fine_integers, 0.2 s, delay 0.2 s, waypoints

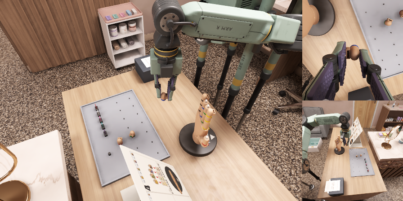R 584 220 214, 1 0 -100, 89 -46 1, 21. Base. Camera 815 594 658, -30 -61 -74, -88 47 -3
58361,21966,21417,26769,16279,171,2102,0,0,0

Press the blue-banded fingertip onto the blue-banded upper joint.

49294,30398,27420,26791,16301,37,36,18,-33,1
